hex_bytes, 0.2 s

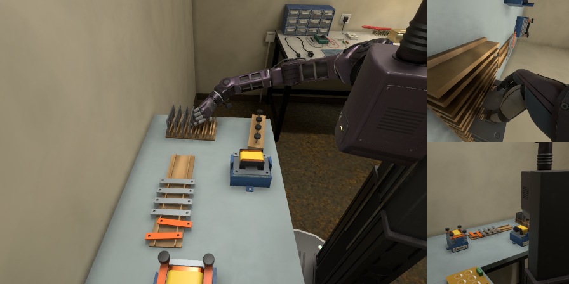R -79 604 834, -81 58 8, -9 0 -100, 31, tips 12 9 104, 13 69 106, 6 37 63, -9 34 55, -18 33 50. Base. Camera 662, 0 66 75, 100 -1 0

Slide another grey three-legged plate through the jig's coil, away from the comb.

8007FE81A8008008009C6800800800800800800800800800800800800800800800800800800
